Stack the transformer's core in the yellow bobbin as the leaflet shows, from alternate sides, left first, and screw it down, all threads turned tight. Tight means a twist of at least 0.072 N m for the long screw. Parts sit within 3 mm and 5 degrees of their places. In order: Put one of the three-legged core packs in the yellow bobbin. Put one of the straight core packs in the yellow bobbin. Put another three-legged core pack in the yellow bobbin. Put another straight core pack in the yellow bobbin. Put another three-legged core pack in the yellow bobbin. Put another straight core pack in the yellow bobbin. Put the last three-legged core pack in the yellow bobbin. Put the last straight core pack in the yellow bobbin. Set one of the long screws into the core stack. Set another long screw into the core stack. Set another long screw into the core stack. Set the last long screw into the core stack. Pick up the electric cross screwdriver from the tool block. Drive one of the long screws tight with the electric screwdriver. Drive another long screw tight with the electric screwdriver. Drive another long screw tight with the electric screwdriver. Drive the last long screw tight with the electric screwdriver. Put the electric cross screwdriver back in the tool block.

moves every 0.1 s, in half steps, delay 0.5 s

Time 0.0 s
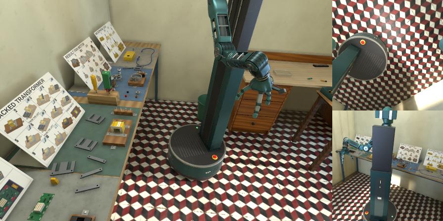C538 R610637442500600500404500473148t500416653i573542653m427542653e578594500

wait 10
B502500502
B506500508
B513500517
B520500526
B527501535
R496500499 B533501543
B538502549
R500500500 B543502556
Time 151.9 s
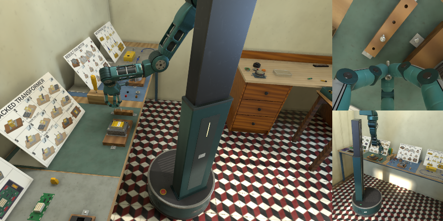C538 R429672478500600500511500401000t500492651i508504651m493504651e492603481

R501512475498492501500t500503498i496498498m504498498
R499506490m503498498
hold
Rm504498498
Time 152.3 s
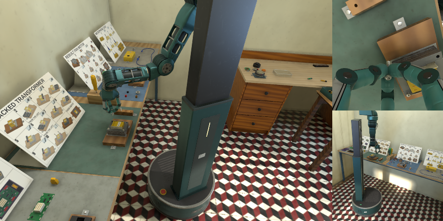C538 R430668460500600500556500417001t500492651i508505651m493504651e498604475

Rt500504498i494497497m506497497
R501504502t500505498
R501510502
R501514502t500504498
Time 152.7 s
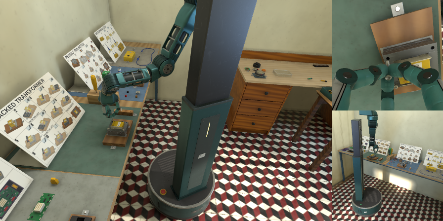C538 R430669453500600500564500424000t500492651i508505651m493504651e498604473

R500512500i496497497m505497497
R500508500t500503499i496498498m504498498
R500508500t500502499i497498498
hold
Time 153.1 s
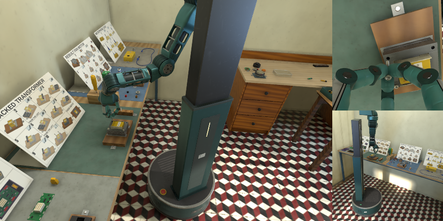C538 R430669453500600500564500423000t500492651i508504651m493504651e498604473

R500502500i498499499m503499499
R500500500
hold
Rt500502499
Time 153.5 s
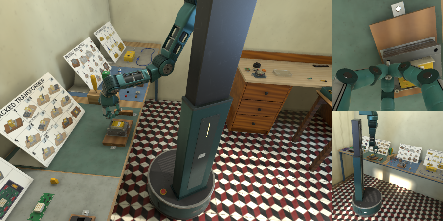C538 R430672454500600500564500423000t500492651i508504651m493504651e498604473

R500502500
R500504500i498499499m502499498
R500506500t500501499
R500510500m502499499
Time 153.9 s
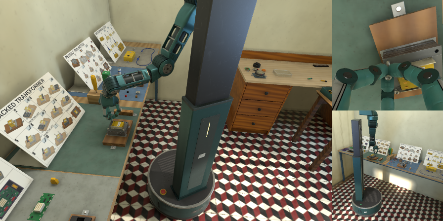C538 R430673454500600500564500423001t500492651i508505651m492504651e498604473

R501508502t500503499i497498499m503498499
Rt500505498i494497497m506497497
Rt500506497i493496496m508496496
Rt500504498i495497497m506497497
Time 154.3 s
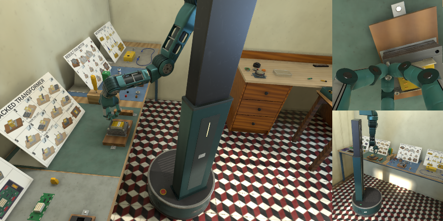C538 R430673454500600500564500423001t500492651i508505651m492504651e497604473

Rt500502499i497498498m503498498
R500504500i498499499m503499499
R500508500t500501499m502499499
R500510500i498499499m502499499
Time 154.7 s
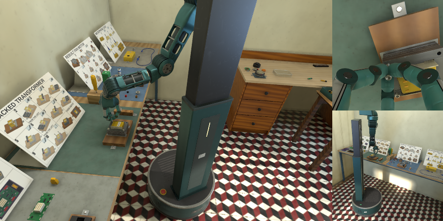C538 R430675454500600500564500423000t500492651i508504651m492504651e497604473

R500510500
R500508500t500502499i497499499m503499498
Rt500504498i496498497m505498497
Ri495497497m505498497
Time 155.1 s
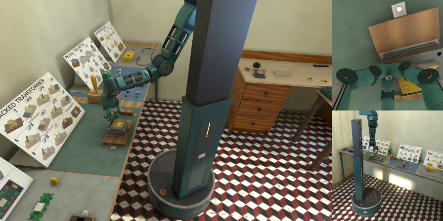C538 R430675454500600500564500423001t500492651i508505651m492504651e497604473

Rt500505498i494497497m506497497
Rm506497497
Rt500502499i498499499m503499499
Rt500499500i501500500m499500500
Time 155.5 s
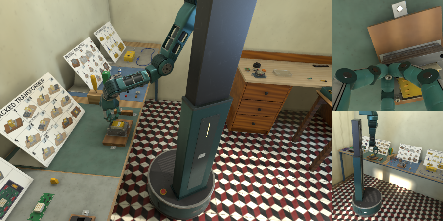C538 R430677454500600500564500423001t500492651i508505651m492504651e497603473

Rt500498500
Rt500498500i501501500m498501500
Rt500498500i502501500m498501500
Rt500496500i504502500m496502500
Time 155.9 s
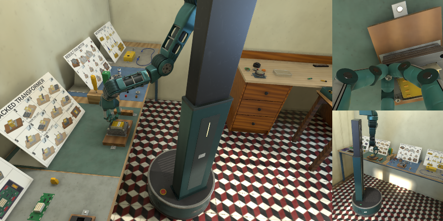C538 R430677454500600500564500423000t500493651i508505651m493504651e497603473

Rt500494500i505503500m495503500
Rt500494501i504503501m495503501
Rt500495501i503502501
Ri502501501
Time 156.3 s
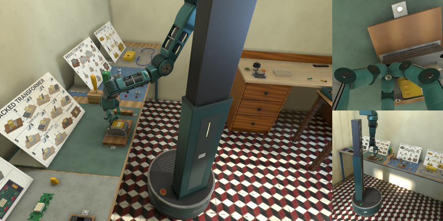C538 R430677454500600500564500423004t500490651i509505651m491505651e497603473

hold
hold
R502486514
R505474534500504500500
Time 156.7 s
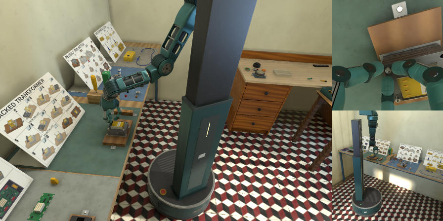C538 R430677454500600500564500423016t500484652i514508652m486508652e497603473

R512484565500514500500
R518500593500522500500
R520510609500528500500
R518514609500530500500
R515524591500524500500
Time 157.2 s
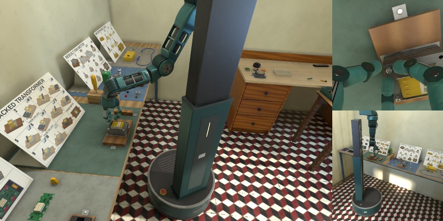C538 R430675456500600500564500423019t500482652i515509652m485509652e497604473

R511532568502514499500
R507536540
R503534518
R501520504
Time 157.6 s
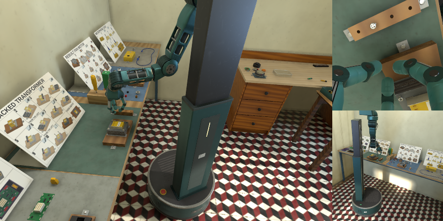C538 R434675475500600499550500414019t500482652i515509652m485509652e503608482

R500506500
hold
R500500500
Rt500502500i498499500m502499500
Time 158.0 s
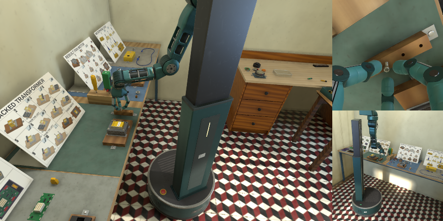C538 R436682487500600500542500409019t500482652i515509652m485509652e506609487

Rt500504500i496498500m504498500
Rt500504500
Rt500504500i496498500m504498500
Ri499499500m501499500
Rt500503499i496497498m504498498
Rt500501500i498499500m502499500
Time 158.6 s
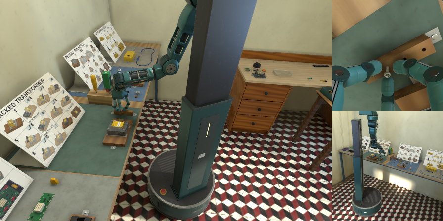C538 R436683488500600500542500409018t500482652i515509652m485509652e505609487

Rt500502499i497498499m503498499
Rt500506497i493496496m507496496
Rt500510495i488493492m512493492
Rt500509496i489493493m511494493
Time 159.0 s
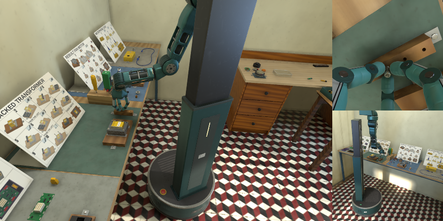C538 R436683488500600500542500409009t500487652i511506652m489506652e505609487

R500492500
R500484500i491495495
R500476500
R501470498m509495495
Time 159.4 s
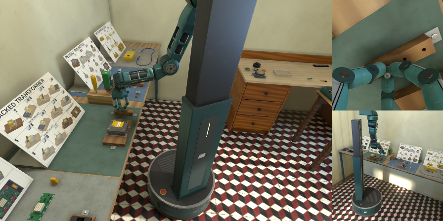C538 R436683488500600500542500409003t500490651i508505651m492505651e505609487

R506464486500496500500
R514462467500486500500
R526466439500466500500
R535474416500446500500
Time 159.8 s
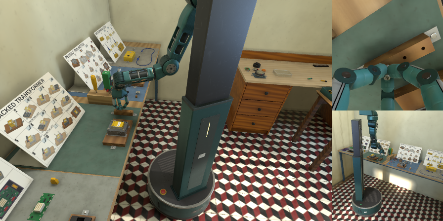C538 R435682488500600500542500409000t500491651i506504650m494504650e506609487

R538478406499432498500
R537478409499428498500
R535478411498434501500
R535484416498444501500
